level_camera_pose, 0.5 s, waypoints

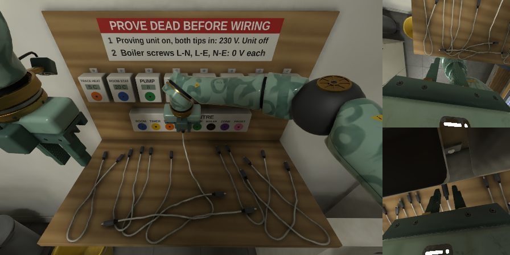R -28 377 458, -1 92 38, 100 1 -1, 28. L -215 229 194, 3 99 13, 100 -2 -9, 32. Base. Head 0 39. Camera 592, 0 63 78, 100 0 0
R493594365499592538600501499028 L446557299503599513600498491032 B500500500 E500500

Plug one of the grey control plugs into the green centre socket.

R493588359499592539600501500032 L453565307502597524600499496032 E501500
